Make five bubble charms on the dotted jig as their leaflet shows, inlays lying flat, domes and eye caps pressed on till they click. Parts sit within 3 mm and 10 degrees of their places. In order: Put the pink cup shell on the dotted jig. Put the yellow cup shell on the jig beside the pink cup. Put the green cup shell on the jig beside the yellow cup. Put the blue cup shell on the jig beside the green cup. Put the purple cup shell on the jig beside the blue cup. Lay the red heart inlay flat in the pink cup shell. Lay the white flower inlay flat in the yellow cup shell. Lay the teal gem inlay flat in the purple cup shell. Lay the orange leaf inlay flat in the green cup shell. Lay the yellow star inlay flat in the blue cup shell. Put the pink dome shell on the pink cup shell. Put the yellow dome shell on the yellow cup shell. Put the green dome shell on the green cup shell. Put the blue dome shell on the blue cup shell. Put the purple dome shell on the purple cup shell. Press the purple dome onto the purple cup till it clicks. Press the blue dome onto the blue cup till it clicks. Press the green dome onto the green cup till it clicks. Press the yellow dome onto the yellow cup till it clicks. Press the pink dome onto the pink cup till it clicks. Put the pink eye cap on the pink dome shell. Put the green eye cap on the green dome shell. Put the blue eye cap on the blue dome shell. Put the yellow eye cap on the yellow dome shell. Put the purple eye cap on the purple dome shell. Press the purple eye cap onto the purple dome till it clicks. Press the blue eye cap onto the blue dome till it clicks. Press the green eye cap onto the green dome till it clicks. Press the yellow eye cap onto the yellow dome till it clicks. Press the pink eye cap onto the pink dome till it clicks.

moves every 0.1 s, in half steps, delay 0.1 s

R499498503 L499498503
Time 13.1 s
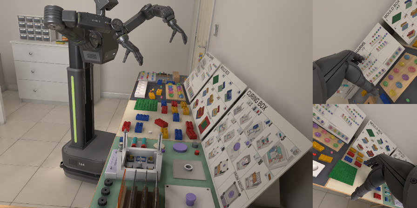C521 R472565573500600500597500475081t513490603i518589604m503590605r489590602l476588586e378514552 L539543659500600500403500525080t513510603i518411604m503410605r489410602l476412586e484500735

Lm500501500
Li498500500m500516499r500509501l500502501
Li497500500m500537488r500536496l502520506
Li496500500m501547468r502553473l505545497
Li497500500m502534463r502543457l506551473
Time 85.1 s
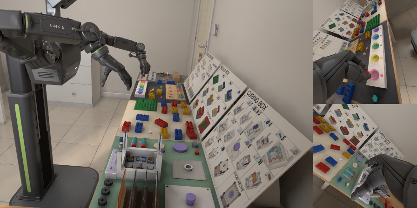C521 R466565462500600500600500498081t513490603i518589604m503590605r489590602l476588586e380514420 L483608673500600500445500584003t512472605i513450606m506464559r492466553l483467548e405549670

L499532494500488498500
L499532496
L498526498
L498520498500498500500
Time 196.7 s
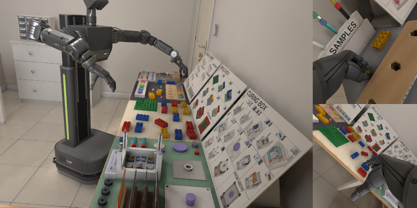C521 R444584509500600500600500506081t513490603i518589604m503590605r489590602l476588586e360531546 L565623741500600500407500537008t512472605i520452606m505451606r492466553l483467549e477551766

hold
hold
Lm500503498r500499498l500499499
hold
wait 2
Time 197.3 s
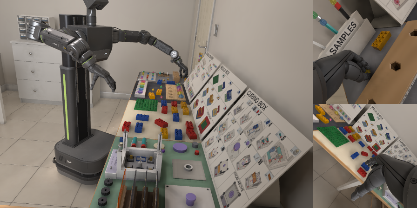C521 R444584509500600500600500506081t513490603i518589604m503590605r489590602l476588586e360531546 L565623741500600500407500537008t512472605i520452606m505451605r492465550l482466546e477551766

L498500501
L498498501
L498496501
L498490501
L498478501
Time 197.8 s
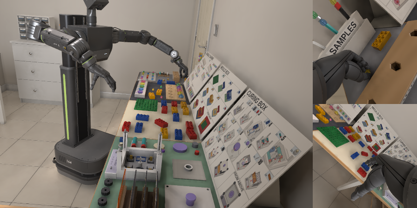C521 R445584509500600500600500506081t513490603i518589604m503590605r489590602l476588586e360531546 L565623741500600500407500537007t512472605i520452606m505451605r492465550l482466546e477551766

Re503498501 L497460499e496482505
L492436491500498500500
L480416477500494500500
L463408450500492500500
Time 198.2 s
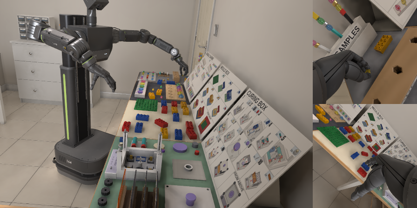C521 R445584509500600500600500506081t513490603i518589604m503590605r489590602l476588586e360531546 L565617741500600500407500537007t512472605i520452606m505451605r492465550l482466546e476549767

L443414423500490500500
L426434400500490500500
L417452387500490500500
L412470379500490500500
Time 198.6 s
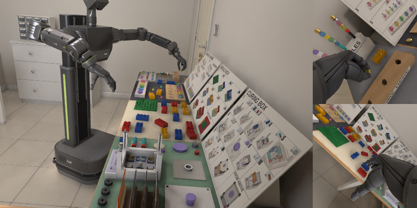C521 R445584509500600500600500506081t513490603i518589604m503590605r489590602l476588586e360531546 L557605730500600500405500532007t512472605i520452606m505451605r492465550l482466546e471546772

L409482375500490500500
L408490374500490500500e516486485
L405496373498490501500e527482475
L407498375498490501500e538476463
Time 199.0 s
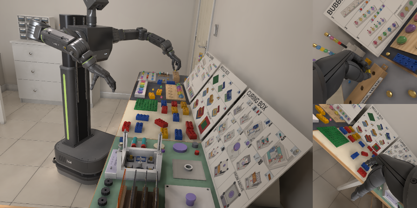C521 R445584509500600500600500506081t513490603i518589604m503590605r489590602l476588586e360531546 L542602709501600501403500526007t512472605i520452606m505451605r492465550l482466546e471544772

L407498375498492501500
L407500375498492501500
L407500375498492501500
L407500375498490501500e567474409
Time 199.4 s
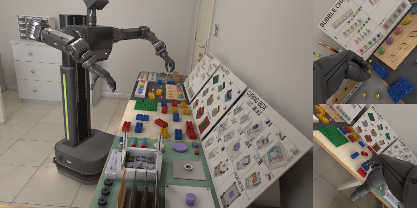C521 R445584509500600500600500506081t513490603i518589604m503590605r489590602l476588586e360530546 L530602692501600500402500522007t512472605i520452606m505451605r492465550l482466546e476542767

L407500375500490500500e569468393
L407498375500490500500e568466377
L407500375498490501500e562454360
L407498375498490501500e551436340
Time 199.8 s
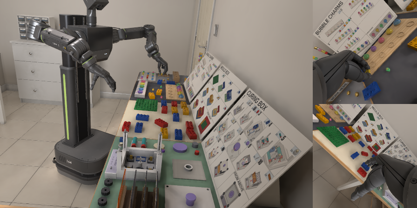C521 R445584509500600500600500506081t513490603i518589604m503590605r489590602l476588586e360531546 L516602672501600500401501517007t512472605i520452606m505451605r492465550l482466546e486537752

L408500376498490501500e535416322
L409500378501490502500e515410307
L409500378501490502500e491410299
L409500378500490500500e468414297
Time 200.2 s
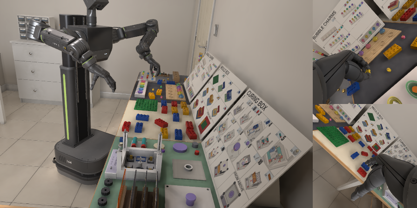C521 R445584509500600500600500506081t513490603i518589604m503590605r489590602l476588586e360531546 L502602653500600500401500511007t512472605i520452606m505451605r492465550l482466546e493527727

L409504378500490500500e447426301
L414508386500492500500e444454326
L423512400500492500500e450486356
L442520426
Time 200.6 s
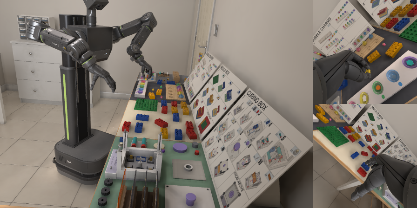C521 R444584508500600500600500506081t513490603i518589604m503590605r489590602l476588586e360531546 L489603634500600501400500506007t512472605i520452606m505451605r492465550l482466546e487515696

L461526451498496501500
L479528475
L489524490
hold
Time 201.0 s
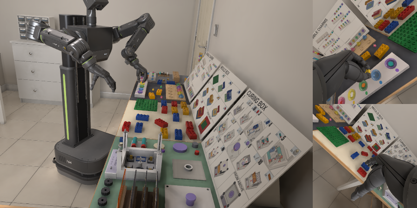C521 R445584509500600500600500506081t513490603i518589604m503590605r489590602l476588586e360531546 L483607626500600501400500504007t512472605i520452606m505451605r492465550l482466546e483517683

hold
hold
L499500503
hold
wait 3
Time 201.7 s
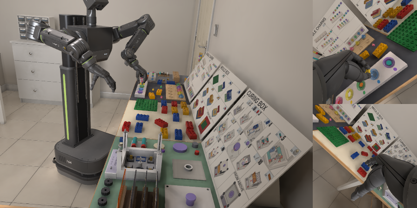C521 R445584509500600500600500506081t513490603i518589604m503590605r489590602l476588586e360531546 L482608626500600500400500504007t512472605i520452606m505451605r492465550l482466546e483518682

hold
hold
hold
L501500504
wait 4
L501510502499498498500
L504522502499496498500
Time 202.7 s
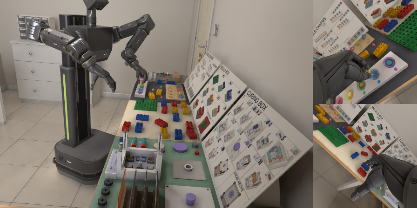C521 R445584509500600500600500506081t513490603i518589604m503590605r489590602l476588586e360531546 L483609626500600500400500504007t512472605i520452606m505451605r492465550l482466546e483518682

L504530502499494498500
L502532503
L501526502
L499520503
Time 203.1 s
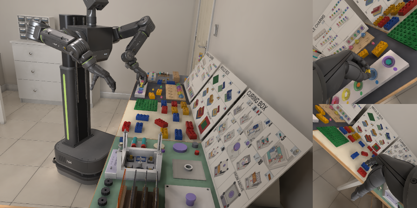C521 R445584509500600500600500506081t513490603i518589604m503590605r489590602l476588586e360531546 L483613626500600500400500502007t512472605i520452606m505451605r492465550l482466546e484521681

hold
hold
hold
hold
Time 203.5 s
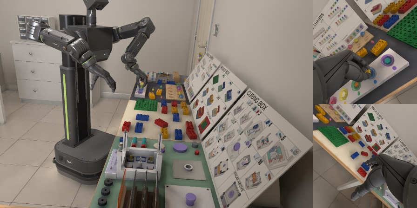C521 R445584509500600500600500506081t513490603i518589604m503590605r489590602l476588586e360531546 L483615626501600500400501501007t512472605i520452606m505451605r492465550l482466546e484523680

Lt501495499i500503499m500503499
Lt500498500i500501500m500501500
Lt500501500i500499500m500499500
Li500498500m500499500
Lt500502500i500498500m500498500
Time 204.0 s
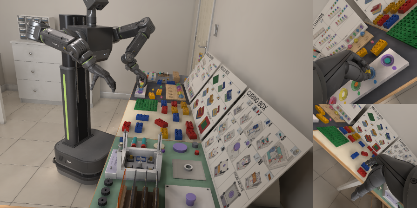C521 R445584509500600500600500506081t513490603i518589604m503590605r489590602l476588586e360531546 L483615626500600500400500501010t512473605i520451606m505450605r492465550l482466546e484523680

Lt500502500i500497500m500497500
Lt500505500i499495500m500495500r500500501l500500501
Lt501503500i500496500m500497500r500501502l500501502
Lt501501499r500501504
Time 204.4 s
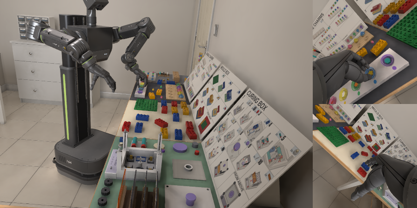C521 R445584509500600500600500506081t513490603i518589604m503590605r489590602l476588586e360531546 L483615626500600500400500501017t512476605i520447606m506446605r492465551l482466547e484523680

Ll500501502
hold
Lr500500502l500500501
Ll500500501
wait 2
L499488503
L499474503e496480505
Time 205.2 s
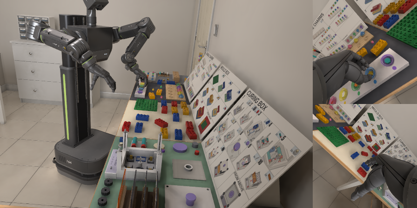C521 R445584509500600500600500506081t513490603i518589604m503590605r489590602l476588586e360531546 L483615626500600500400500501018t513476604i520445606m506446606r492466556l482467550e484523680

L499454503e493466512
L499438503
L499436503
L499440503
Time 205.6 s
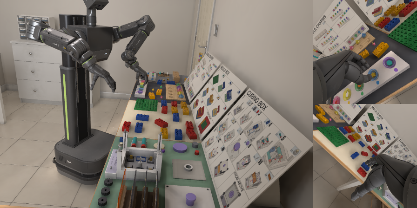C521 R445584509500600500600500506081t513490603i518589604m503590605r489590602l476588586e360531546 L483610626501600500400501501018t513476604i520445606m506446606r492466556l482467550e483519681

L499458503
hold
hold
hold
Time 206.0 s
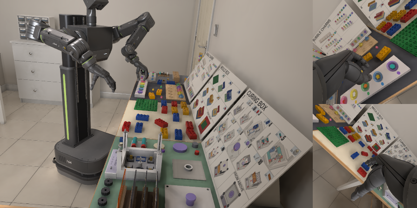C521 R445584509500600500600500506081t513490603i518589604m503590605r489590602l476588586e360531546 L483602626500600500400500501018t513476604i520445606m506446606r492466556l482467550e483515684

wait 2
Lt500501500i500498500
Lt500508502i499490502m499506495
Lt500520502i498478501m499516480
Lt500528499i495472498m499517467
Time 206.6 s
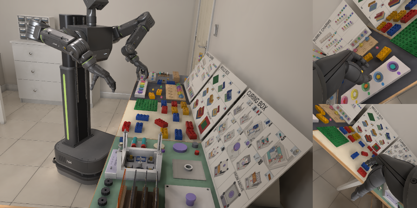C521 R445584509500600500600500506081t513490603i518589604m503590605r489590602l476588586e360531546 L483602626500600500400500501021t512478605i520442607m505447604r492466556l482467550e483515684

Lt500526497i495477496m501509469
Li495487497m501501480
Lm500500490
hold
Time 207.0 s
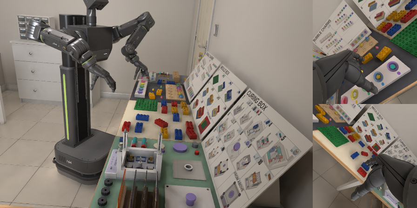C521 R445584509500600500600500506081t513490603i518589604m503590605r489590602l476588586e360531546 L483602626500600500400500501058t512508604i514412604m505463568r492466556l482467550e483515684

Lm500501497
L505498504t500491501i499505501
L519498507500496500500t500485501i499511501
L541498512500492500500t500485501i500511501
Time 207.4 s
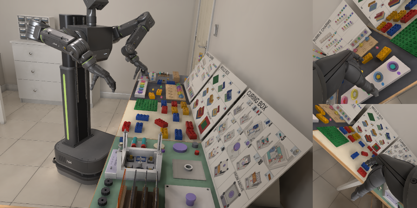C521 R445584509500600500600500506081t513490603i518589604m503590605r489590602l476588586e360531546 L483602626500600500400500501058t512509604i513412604m505464562r492466556l482467550e483515684

L569500517500486500500t500488500i500512500
L596500523500480500500t500494500i500506500e518510531
L618498528500476500500t500496500i500505500e520512537
L631498532500472500500t500497500i500503500e520516535
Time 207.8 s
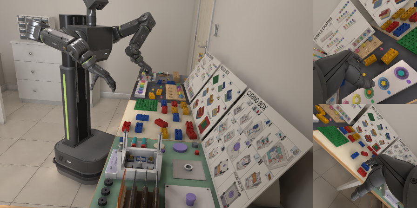C521 R445584509500600500600500506081t513490603i518589604m503590605r489590602l476588586e360531546 L494602628500600500400500494033t512492605i512427605m505464562r492466556l482467550e486516689

L639498534499472498500t500494500i500505500m500500498r500500498l501500499e521524532
L643498536499470498500t500501500i500502500m500499500r499500500l501500500e520528527
L644500535499470498500t500502500m500500501e520534520
L644500535499470498500r500500501l500500501e519540511
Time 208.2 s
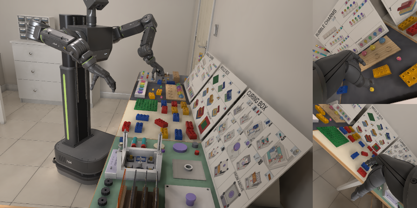C521 R445584509500600500600500506081t513490603i518589604m503590605r489590602l476588586e360531546 L512602632500600500402500481028t512488605i512431605m505464561r492466555l482467549e488518693

L643500536499470498500t500501500e517544501
L637502535499472498500e515546493
L623502532499474498500
L600506526499480498500
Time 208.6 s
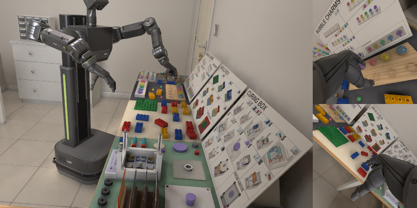C521 R445584509500600500600500506081t513490603i518589604m503590605r489590602l476588586e360531546 L534602637499600500406499466030t512491605i512431605m505464563r492466556l482467550e491524695

L570512519499486498500
L541518512
L519520507
L507516503
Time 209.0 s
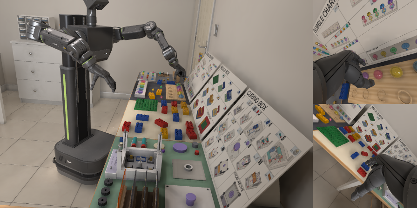C521 R445584509500600500600500506081t513490603i518589604m503590605r489590602l476588586e360531546 L547604640499600500409499458030t512491605i512431605m505464563r492466556l482467550e492530693

hold
hold
L499502503
hold
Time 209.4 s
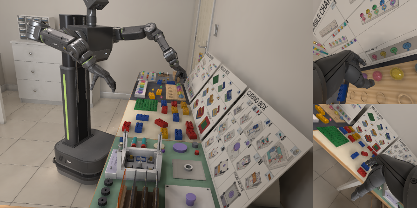C521 R445584509500600500600500506081t513490603i518589604m503590605r489590602l476588586e360531546 L548606640500600500410500457030t512491605i512431605m505464563r492466556l482467550e492532692

hold
hold
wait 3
L498508501500498500500
L500520500
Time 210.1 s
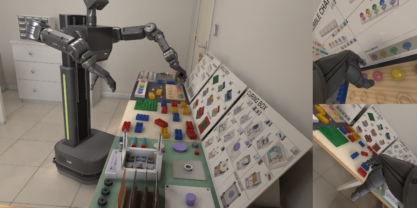C521 R445584509500600500600500506081t513490603i518589604m503590605r489590602l476588586e360531546 L548606640500600500410500457030t512491605i512431605m505464563r492466556l482467550e492532692

L500536500e505538492
L501546502e505542492
L499552503e506548494
L499552503e505548492
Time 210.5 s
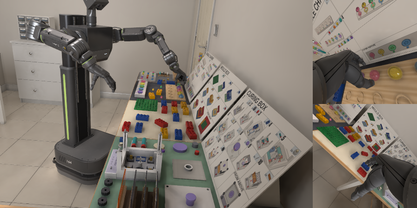C521 R445584509500600500600500506081t513490603i518589604m503590605r489590602l476588586e360531546 L549612640500600500410500456030t512491605i512431605m505464563r492466556l482467550e493536691

L499546503e504546495
L499538503e503542498
L498528504
L499518503499500498500
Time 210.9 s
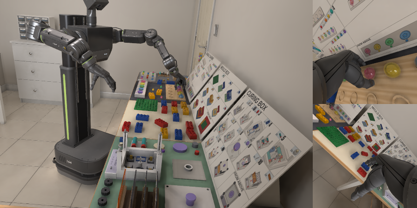C521 R445584509500600500600500506081t513490603i518589604m503590605r489590602l476588586e360531546 L549619640500600500410500456030t512491605i512431605m505464563r492466556l482467550e493542691

L499510503
L499504503
hold
hold
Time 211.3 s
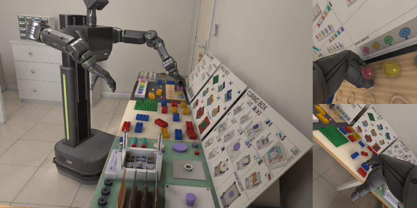C521 R445584509500600500600500506081t513490603i518589604m503590605r489590602l476588586e360531546 L549621640500600500410500456030t512491605i512431605m505464563r492466556l482467550e494545691

hold
Lt500495500i500505500
hold
Lt500495500i500505500
Lt500496500i500505500
Lt500496500i500505500
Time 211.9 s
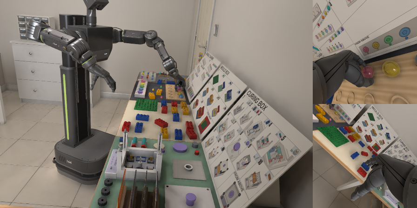C521 R445584509500600500600500506081t513490603i518589604m503590605r489590602l476588586e360531546 L549621640500600500410500456024t512486605i513436605m505464563r492466556l482467550e494545691

Lt500496500i500505500
Lt500499500i500502500
Lt501494499i501506499m500500498r500500499l500500499
Lt501493498i501507498m500500497r500500497l500500498
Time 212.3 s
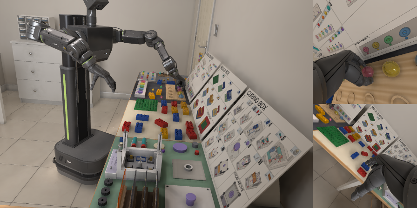C521 R445584509500600500600500506081t513490603i518589604m503590605r489590602l476588586e360531546 L549621640500600500410500456020t512484605i512439606m505464563r492466556l482467550e494545691

Lt501491498i501509498l501500498
Lt500492499m500500497l501500498
Lr500500498l501500498
Lm500500497r500500498l500500498
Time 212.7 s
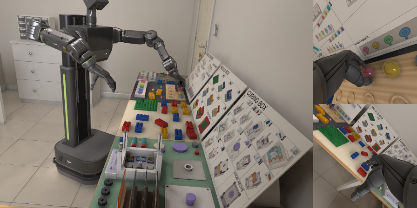C521 R445584509500600500600500506081t513490603i518589604m503590605r489590602l476588586e360531546 L549621640500600500410500456019t513483604i513440605m505464559r492466553l483467548e494545691

Lr500500498l500500498
hold
Lm500500498r500499498l500499499
hold
L499492503
L499478503m500499499r499499499l500499499
L492454505
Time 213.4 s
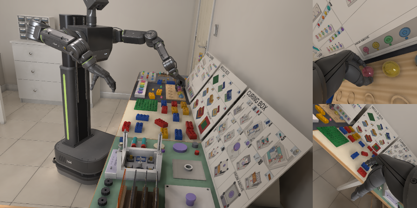C521 R445584509500600500600500506081t513490603i518589604m503590605r489590602l476588586e360531546 L549620640500600500410500456019t513483605i513440605m505464555r492466549l482466545e494544692

L480426510
L456412524
L425416539e497408554
L397432555e491400563
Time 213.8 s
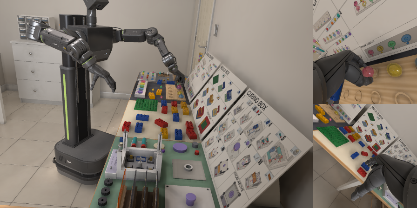C521 R445584509500600500600500506081t513490603i518589604m503590605r489590602l476588586e360531546 L547612641501600500410500456019t513483605i513440605m505463554r491465549l482465544e494538695

L377450563e482396557
L365468571e477406553
L360482574e476420547
L358492575e470424531
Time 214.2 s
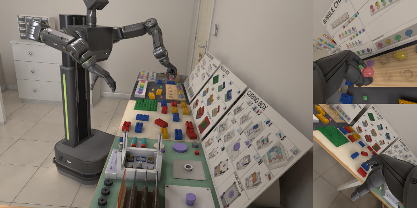C521 R444584509500600500600500506081t513490603i518589604m503590605r489590602l476588586e360531546 L528603650502600499410501457019t513483605i513440605m505463554r491465549l482465544e491520707

L358498575e471434526
L358502575e469436511
L358504575e468442502
L363508572e473454496
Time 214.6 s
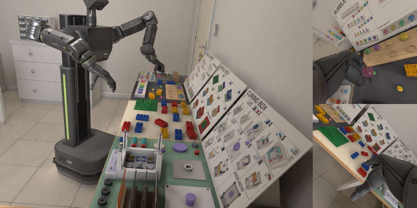C521 R444584509500600500600500506081t513490603i518589604m503590605r489590602l476588586e360531546 L509602659501600499410501457019t513483605i513440605m505463554r491465549l482465544e488512710

L373510568e478466488
L397516558e480474473
L426524541e485484462
L455528527
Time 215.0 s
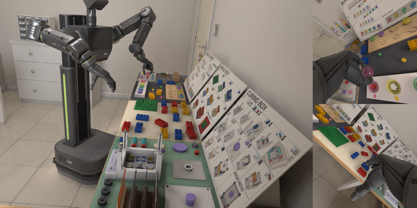C521 R444584509500600500600500506081t513490603i518589604m503590605r489590602l476588586e360531546 L490603669501600499410501457019t513483605i513440605m505463554r491465549l482465544e484506709

L477528515
L488522508
L496512505501500502500
L498506504
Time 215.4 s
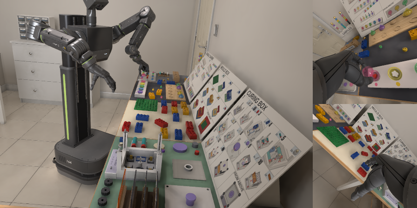C521 R445584509500600500600500506081t513490603i518589604m503590605r489590602l476588586e360531546 L484607672501600500410500457019t513483605i513440605m505463554r491465549l482465544e483506704

hold
hold
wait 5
L499510503
L501520504
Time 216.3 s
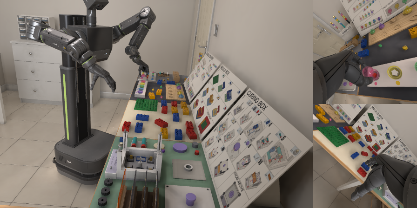C521 R444584509500600500600500506081t513490603i518589604m503590605r489590602l476588586e360531546 L484609672500600500410500456019t513483605i513440605m505463554r491465549l482465544e484506703

L502532503
L502536503
L501532502
L499526503
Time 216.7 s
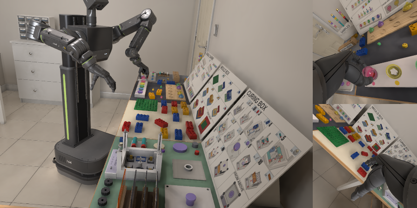C521 R445584509500600500600500506081t513490603i518589604m503590605r489590602l476588586e360531546 L484613673500600500410500456019t513483605i513440605m505463554r491465549l482465544e485509702

L499520503
L499514503499500498500
hold
hold
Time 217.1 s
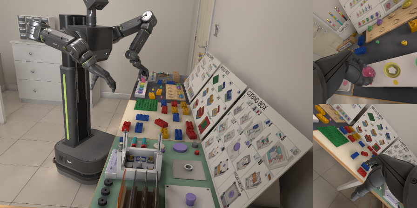C521 R445584509500600500600500506081t513490603i518589604m503590605r489590602l476588586e360531546 L485616673500600500410500456019t513483605i513440605m505463554r491465549l482465544e487513700

hold
hold
Lt500493499i500505500
Lt500498500i500502500
